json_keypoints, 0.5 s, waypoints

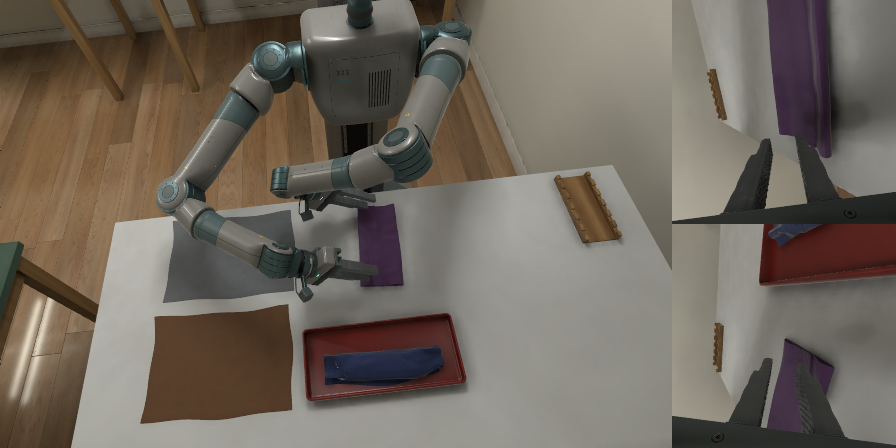R 595 -56 922, 0 84 -54, -3 -53 -84, 31. L 370 -27 916, 0 84 -54, -2 -54 -84, 31. Base. Camera 1036 -133 1934, -51 1 -86, 11 99 -6
{"right": {"points": [595.3, -157.6, 986.7, 596.0, -42.7, 943.9, 594.4, -69.7, 901.1]}, "left": {"points": [369.3, -128.5, 980.4, 368.9, -40.7, 894.8, 370.1, -13.6, 937.5]}, "base": [0.0, 0.0, 0.000]}

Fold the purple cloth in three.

{"right": {"points": [594.4, -134.7, 1014.1, 595.2, -35.0, 943.3, 594.0, -69.5, 910.6]}, "left": {"points": [368.4, -106.6, 1008.2, 367.9, -40.9, 905.0, 369.2, -6.5, 937.8]}, "base": [0.0, -0.1, 0.000]}
